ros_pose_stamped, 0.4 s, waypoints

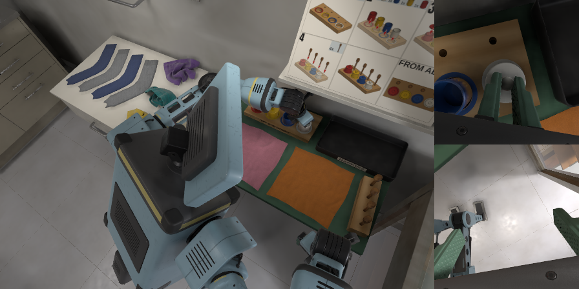R 298 -418 935, 0 0 -100, 0 -100 0, 110. L 669 -24 882, 43 -5 -90, -14 -99 -1, 14. Base. Camera 108 -400 1813, 19 48 -85, 80 -58 -15
right_pose: {position: {x: 0.2983, y: -0.4184, z: 0.9351}, orientation: {x: -1.000, y: 0.000, z: -0.001, w: 0.000}}
right_gripper: {position: 0.1100}
left_pose: {position: {x: 0.6686, y: -0.0244, z: 0.8817}, orientation: {x: 0.973, y: -0.068, z: 0.221, w: 0.013}}
left_gripper: {position: 0.0144}
base: {forward: 0.0000, left: 0.0000, turn_left: 0.000}

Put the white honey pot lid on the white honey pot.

right_pose: {position: {x: 0.2986, y: -0.4185, z: 0.9350}, orientation: {x: -1.000, y: 0.000, z: 0.000, w: 0.000}}
left_pose: {position: {x: 0.6690, y: -0.0245, z: 0.8817}, orientation: {x: 0.973, y: -0.068, z: 0.220, w: 0.012}}
left_gripper: {position: 0.0344}
base: {forward: -0.0001, left: 0.0000, turn_left: 0.000}
